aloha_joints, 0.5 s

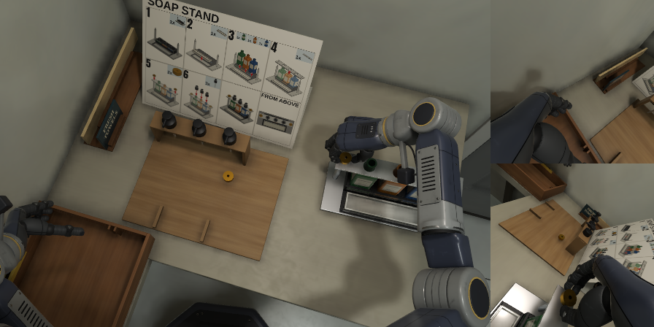R joints 43 62 -64 52 89 -86 -83, 555 -265 148, 0 0 -100, 11 99 0, 22, tips 14 27 124, 24 64 125, 7 64 125, -10 40 66, -22 39 59. L joints 39 -8 6 134 22 -98 44, 339 303 198, 36 -56 -75, -44 -81 39, 96, tips 15 12 123, 21 -106 124, 4 -106 125, -13 -107 122, -28 -104 102. Torso joints 670. Base. Camera 173 -94 1072, 35 5 -94, 11 -99 -1
[0.678, -0.139, 0.099, 2.339, 0.384, -1.712, 0.772, 1.00, 0.015, 0.012, 0.123, 0.021, -0.106, 0.124, 0.004, -0.106, 0.125, -0.013, -0.107, 0.122, -0.028, -0.104, 0.102, 0.758, 1.077, -1.111, 0.900, 1.554, -1.500, -1.457, 0.23, 0.014, 0.027, 0.124, 0.024, 0.064, 0.125, 0.007, 0.064, 0.125, -0.010, 0.040, 0.066, -0.022, 0.039, 0.059, 0.670, 0.000, 0.000, 0.000]

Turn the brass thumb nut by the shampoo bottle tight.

[0.677, -0.141, 0.098, 2.338, 0.384, -1.710, 0.772, 1.00, 0.015, 0.012, 0.123, 0.021, -0.106, 0.124, 0.004, -0.106, 0.125, -0.013, -0.107, 0.122, -0.028, -0.104, 0.102, 0.835, 1.039, -1.146, 1.029, 1.509, -1.395, -1.253, 0.05, 0.016, 0.041, 0.121, 0.022, 0.058, 0.124, 0.006, 0.058, 0.123, -0.010, 0.040, 0.061, -0.020, 0.039, 0.056, 0.670, 0.000, 0.000, 0.000]
